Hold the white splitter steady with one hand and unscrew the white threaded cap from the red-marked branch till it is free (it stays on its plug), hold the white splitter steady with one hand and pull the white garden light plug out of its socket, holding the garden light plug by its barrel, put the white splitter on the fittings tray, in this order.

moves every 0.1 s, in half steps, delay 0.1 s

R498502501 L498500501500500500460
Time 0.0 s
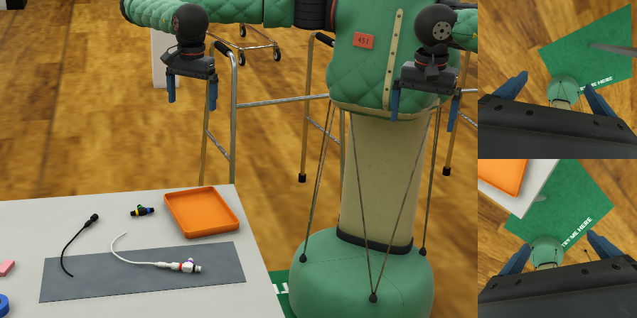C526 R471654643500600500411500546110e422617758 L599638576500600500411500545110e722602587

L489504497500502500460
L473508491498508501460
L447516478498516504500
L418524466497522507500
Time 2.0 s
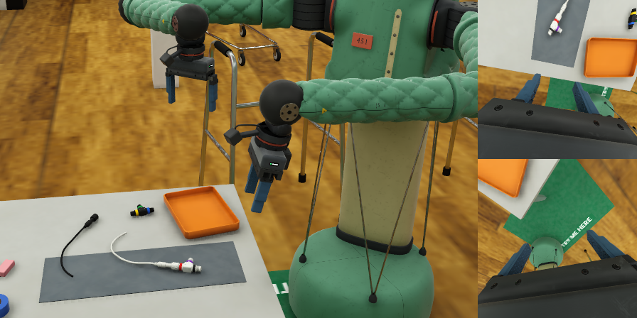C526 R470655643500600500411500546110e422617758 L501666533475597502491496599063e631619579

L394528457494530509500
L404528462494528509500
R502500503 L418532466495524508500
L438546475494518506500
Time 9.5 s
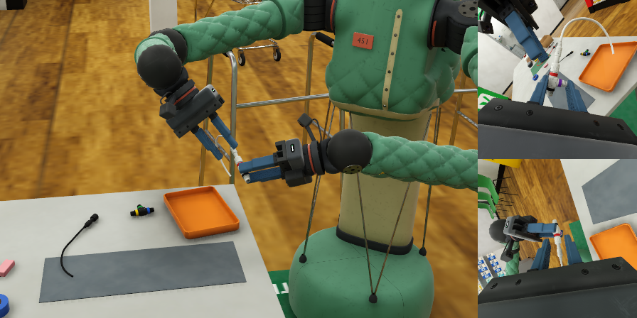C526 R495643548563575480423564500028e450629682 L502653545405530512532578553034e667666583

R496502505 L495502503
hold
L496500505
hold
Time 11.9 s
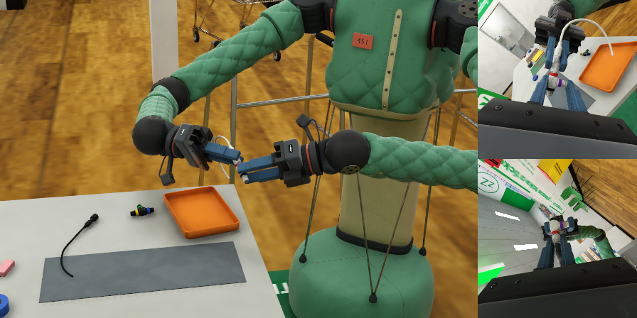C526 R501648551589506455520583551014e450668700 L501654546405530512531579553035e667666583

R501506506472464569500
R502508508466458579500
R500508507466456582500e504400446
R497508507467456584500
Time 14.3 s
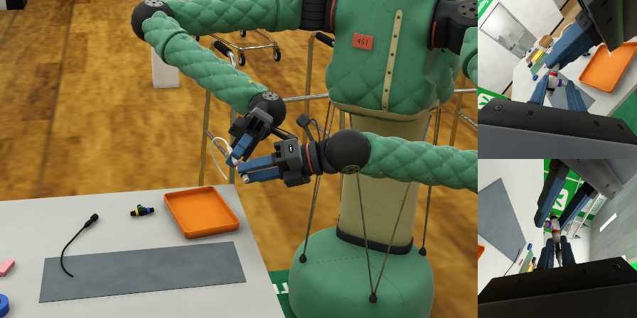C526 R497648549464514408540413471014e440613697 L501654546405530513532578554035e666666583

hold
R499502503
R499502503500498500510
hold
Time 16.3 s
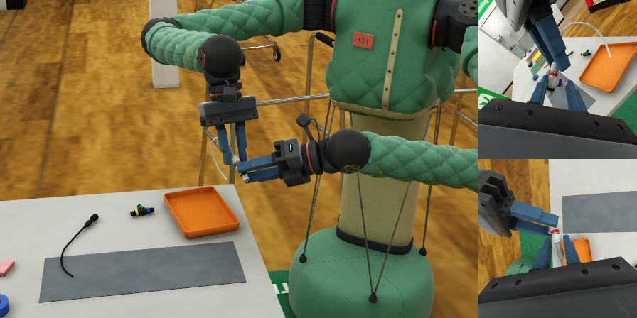C526 R499651552528593475406521473024e448626685 L501654546405530512532578553034e666666583

R507498503537548407500e513574494
R508496502537548407500
R507496503537548407500
R505496501535546408500e504592526
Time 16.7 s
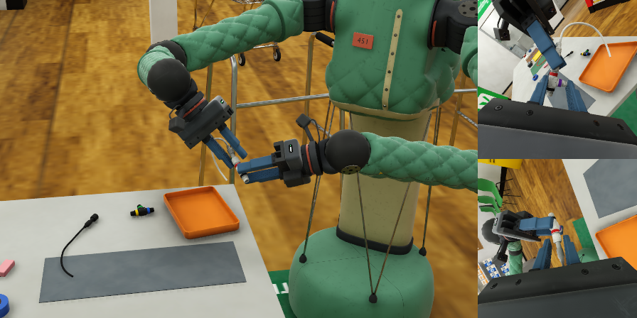C526 R501649552575563478440578516024e449643687 L501654546405530512532578553034e666666583

R503494501535546408500
R503492501535546411500
R503494501533544416500
R500496500528536431500
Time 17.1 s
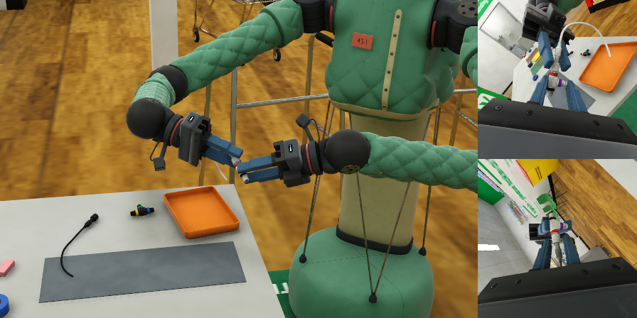C526 R501648551590516460506587548024e449664697 L501654546405530512532578553034e667666583

R500498500519526451476e508558533
R501498502509514473500
hold
hold
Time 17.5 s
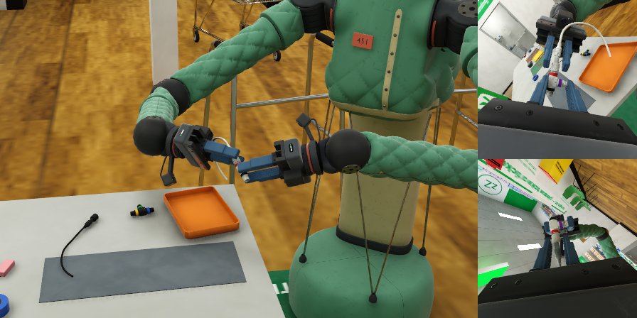C526 R501647551587499450532578554014e450672702 L501654546405530513532578553034e667666583

hold
hold
R499502503497498502500
R501504502493492516500
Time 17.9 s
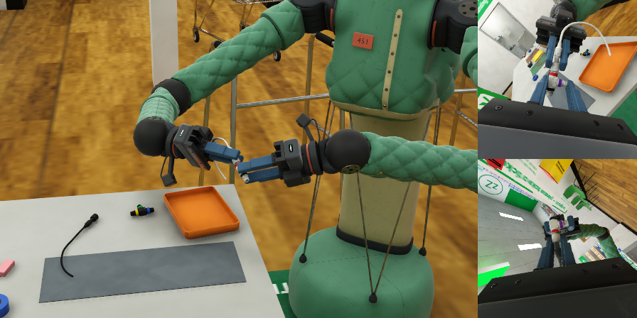C526 R501647551587499451531578554014e450672702 L501654546405530513532579553035e666666583

R502504503487484532500
R503504505478474553500
R504506507472464569500e499412444
R501506506468458578500e500396439
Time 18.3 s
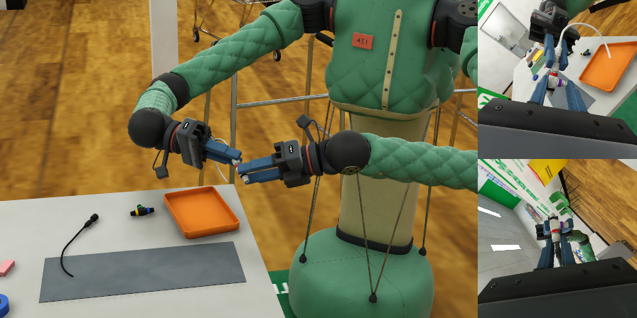C526 R501648551590524465493590543014e449660694 L501654545405529512531579554035e667666583

R500508507466458582500
R497508507467458584500
R496508505466456586500
R495508503468456585500e506412468
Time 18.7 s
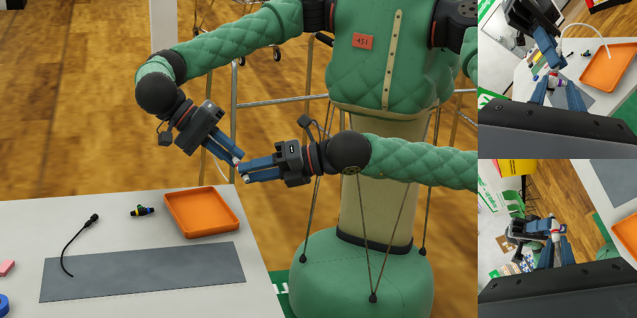C526 R500650552570568479433573510014e449641686 L502654546405529513531579554035e667667583

R492508502467456584500e503416477
R490506503467456584500e501424486
R489506502467456584500e501438490
R490504499465456585500e498438497
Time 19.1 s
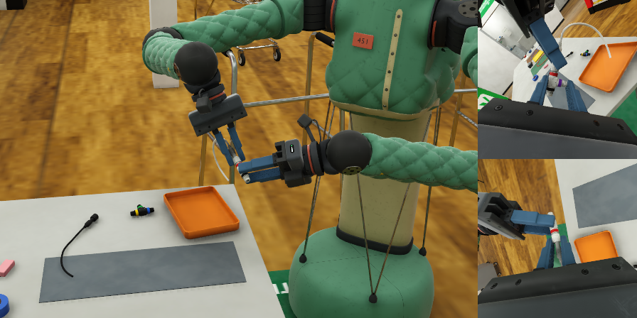C526 R499650552526593474406519472014e448625685 L502654546405529513532579553035e667666583

R490502499467456584500
R490500499466456582500
R492498498465456585500
R493498500467456584500
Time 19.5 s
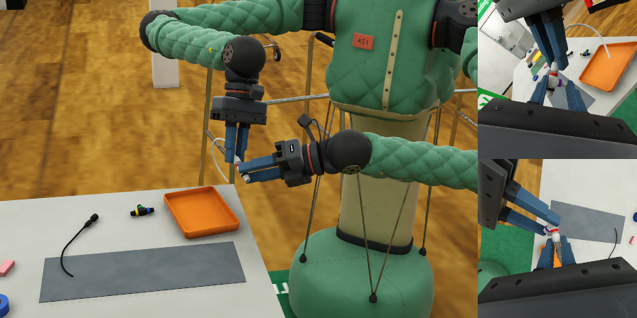C526 R497650551480585452428454448014e446616687 L502654546406530513532579553035e666666583

R495496499467456581500e493472511
R496496498467454581500
R499496498467454584500
R500496500467456581500e488494519
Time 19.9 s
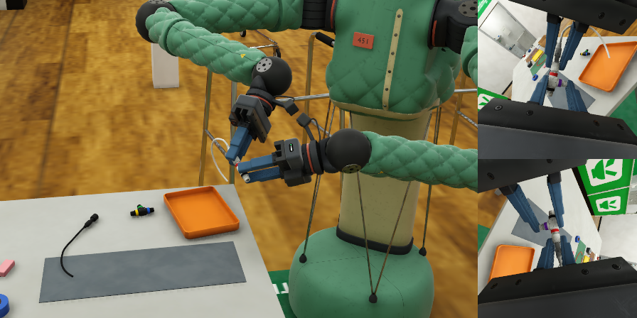C526 R496649550458550424487414451014e443612692 L501654546406531513533578553034e666665583

R503494501470460574500
R504496502476468561500
R504498502485476544500
R504500502493486523500
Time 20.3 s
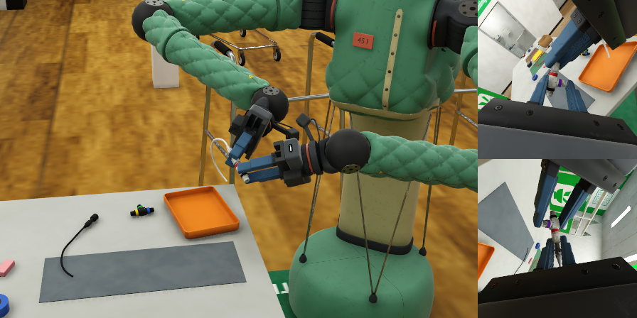C526 R496648549462517409536412469014e440613697 L501654546406530513532578553035e666666583

hold
hold
hold
R502502503500500500510
hold
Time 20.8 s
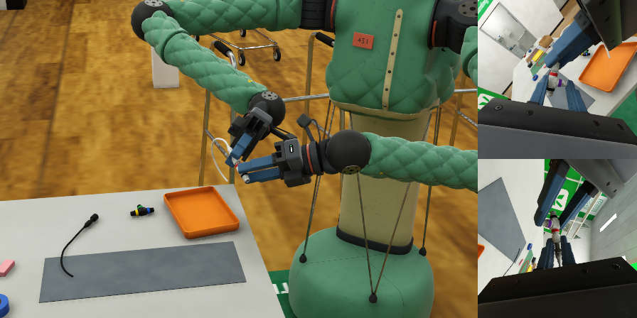C526 R496648549464514408540413471014e440613697 L501654546405530513532578553035e666666583

hold
hold
R499500503501500497500
R498500504507508484500e509488485
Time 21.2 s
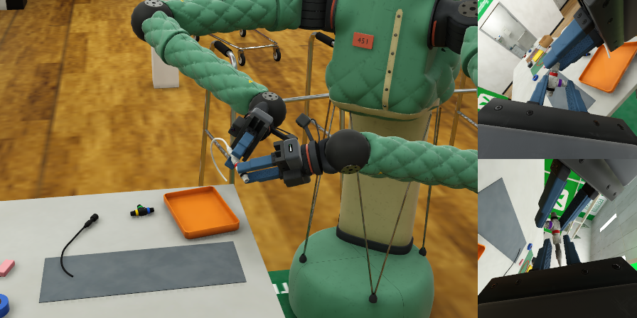C526 R497648549464514408540413471024e440613697 L501654546405530512532578553034e666666583

R498502504516518465500
R498504504524530443500
R499510505531538425500e521494466
R500508507536546413500e525492461
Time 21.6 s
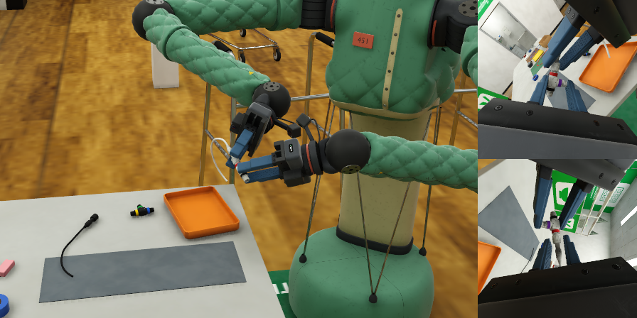C526 R496649550458537417507410456024e442612693 L501654546405530512532578553034e666666583

R502506508538548409500
R505508509539548406500
R505506509539548406500
R505506509539548406500
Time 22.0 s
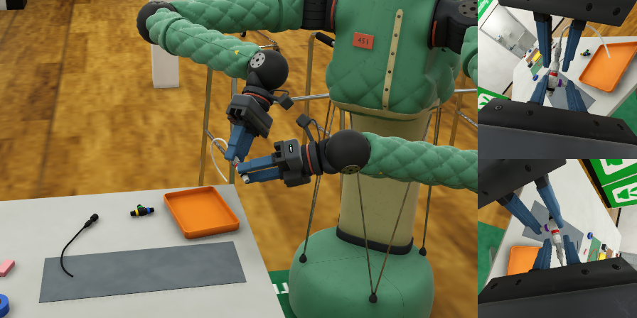C526 R497650551474581447437444446024e446615688 L501654546405530512532578553034e666666583

R507504507538546409500e519540474
R507504507536546410500e517544478
R509500506538548409500e515554486
R510500505537546407500e515566486
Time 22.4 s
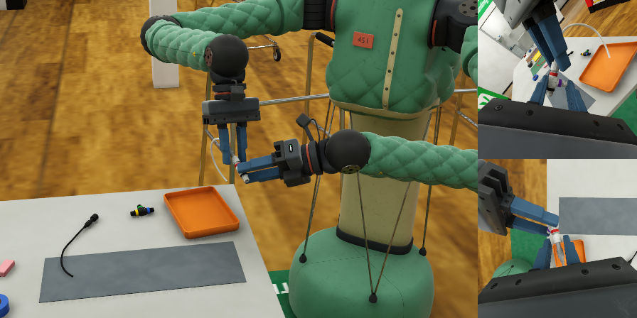C526 R498651552521594473406512469024e448626685 L501654546405530512532578553034e666666583

R509496504537546407500
R507498503537548407500
R507496503537548407500
R505494501537548407500e505596527
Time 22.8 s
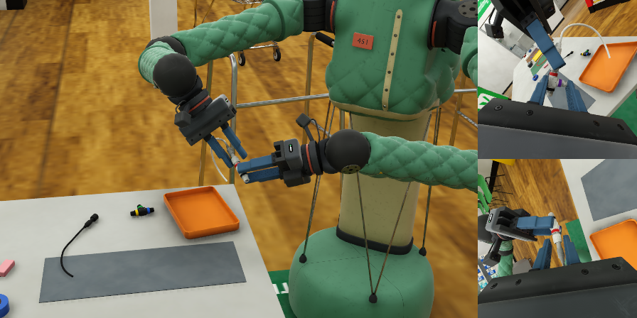C526 R500650552570568479432573511024e449643687 L501654546405530512532578553034e666666583

R503494501535548408500
R503494501536546410500
R503496501533542416500e507600550
R501496502526536431500
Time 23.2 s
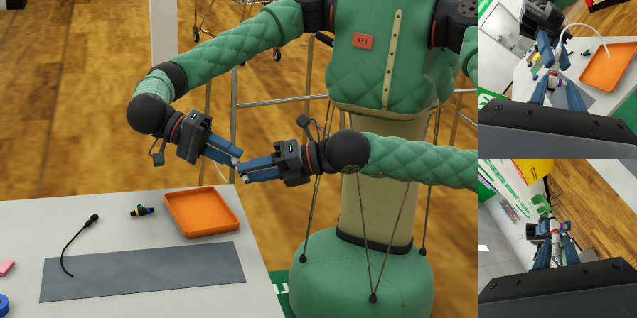C526 R501648551591521464498589546024e449664697 L501654546405530512532578553034e667666583

R499496503517526452476
R501498502509514473500 L499500503
hold
hold
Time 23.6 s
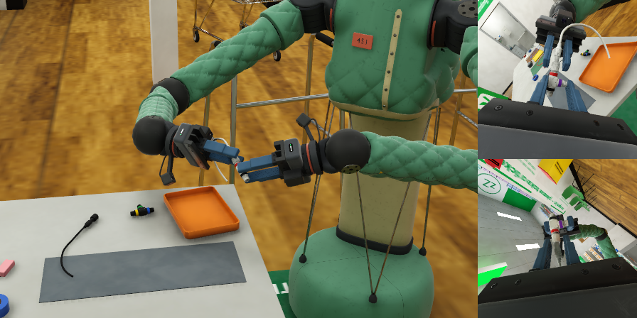C526 R501647551587499450532578554014e450672702 L501654546405530512532579553034e667666583

R499502503498498504500
R499504503493492516500
R502504503487484532500
R503506505477472551500
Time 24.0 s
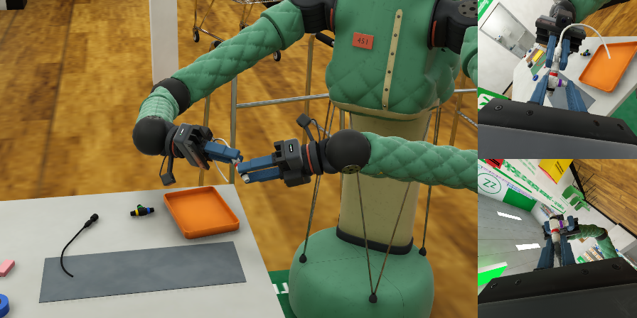C526 R500648551588504453524582553014e450669700 L501654546405530512532578553035e667666583

R503506505472464569500e499410444
R501506506468460578500
R500506507466458582500
R498508508467456584500
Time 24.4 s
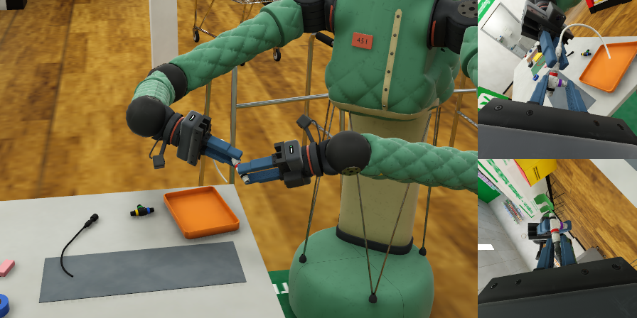C526 R501649551587541472469589533014e449650690 L501654545405529512531578554035e667666583

R497508507466456586500e504402457
R493508504466456586500e504408467
R492506502467456584500e504420476
R490506503466456586500e501424486
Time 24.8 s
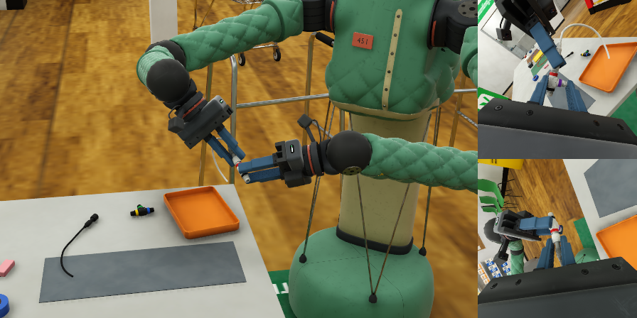C526 R500650552556581479417556495014e449632685 L502654546405529513531579553035e667666584

R489504502467456584500
R489504502467456584500
R490502499467456584500
R490500499466456582500
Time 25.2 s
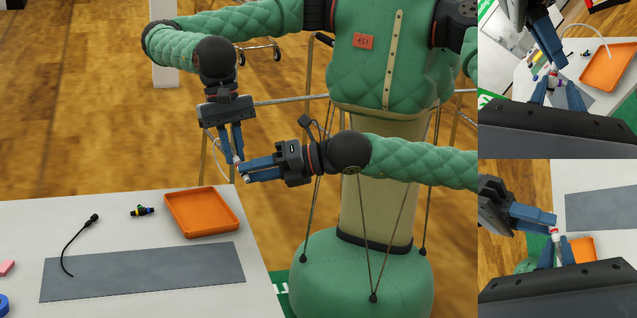C526 R498650552508594468409494460014e447620686 L502654546405530513532579553035e666666583

R492498498466456582500e494456509
R493498500465454585500
R496494500467456584500
R496496500467456584500
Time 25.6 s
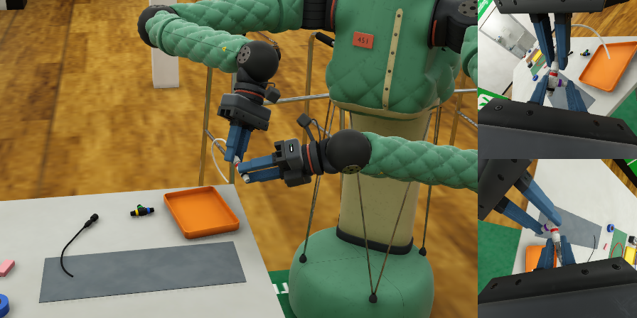C526 R496650551469575442447436445014e444613690 L502654546406530513532578553034e666665583

R497494499467454584500e488486519
R500494500467456581500
R503494501470460574500
R504496502476466561500e492496514
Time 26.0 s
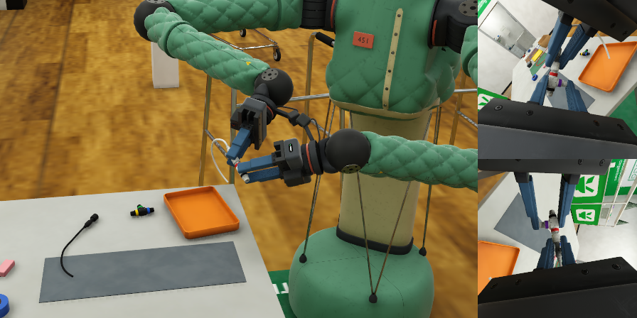C526 R496648550458534416510410458014e441612695 L501654546406531513533578553035e666665583

R504496502483476545500
R504498502491488524500
hold
R501502506501498502500
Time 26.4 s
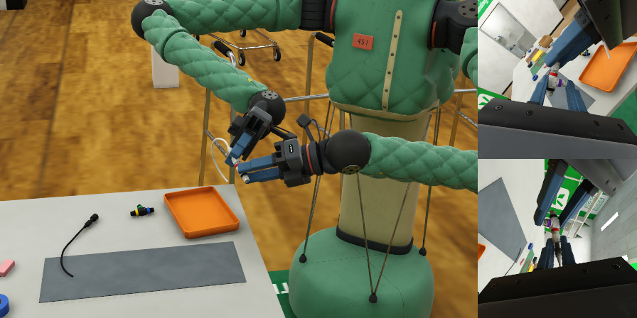C526 R496647550463513408540413472014e440612697 L501654546405530513532578553035e666666583

hold
R500502504502498499510
hold
hold
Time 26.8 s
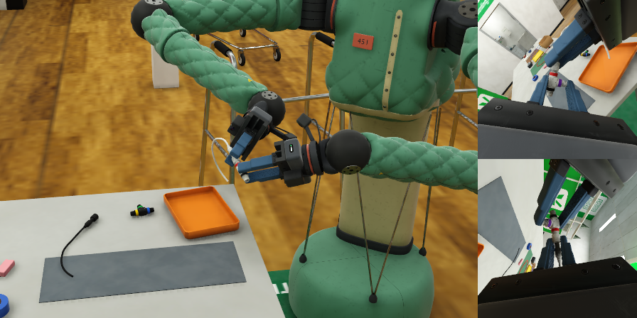C526 R496648550464514408540413471022e440612697 L501654546405530513532578553034e666666583

hold
R499502503501502497500
R497502502506510482500
R497504502514518466500
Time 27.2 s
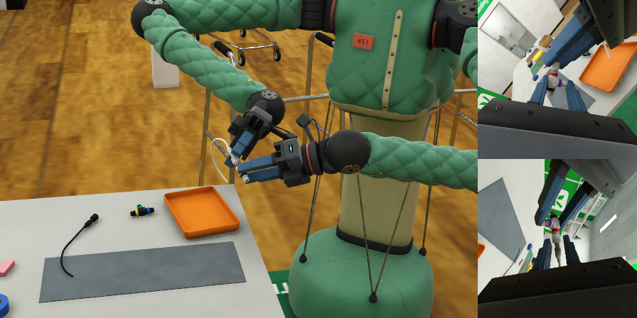C526 R496648550463516408538412470024e440612697 L501654546405530512532578553034e666666583

R497506502524530443500
R499508505531540425500e524492462
R501508506536544413500e524496462
R502506508538546409500e523500465
